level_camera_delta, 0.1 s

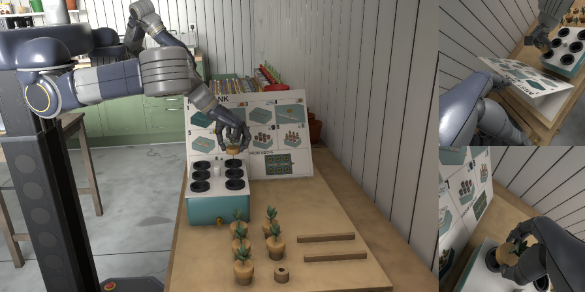R 14 392 984, 0 100 0, 100 0 -8, 37, tips 14 22 124, 24 73 125, 7 73 125, -10 42 56, -22 41 51. L -167 199 1231, 0 100 0, -92 0 40, 96, tips 15 12 123, 21 -106 124, 4 -106 125, -13 -107 122, -28 -104 102. Base. Camera 560, -2 37 93, 100 6 0

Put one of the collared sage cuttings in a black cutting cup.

R500503499500500500486t501511498i499494499m500495499r500500500l500500500 L500500499500500500500 B500500500
